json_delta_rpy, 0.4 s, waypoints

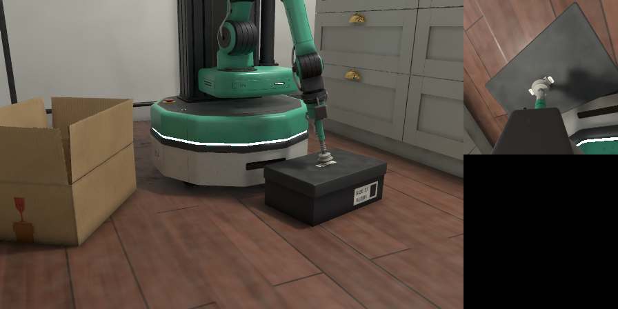R 400 126 135, 11 19 -97, -32 -92 -22, 0. Camera 1374 -609 508, -87 39 -29, 41 91 0

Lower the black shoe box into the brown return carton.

{"arm": {"position": {"x": -1.0, "y": -0.6, "z": -23.9}, "rotation": {"roll": 0.0, "pitch": -0.3, "yaw": -0.2}}}
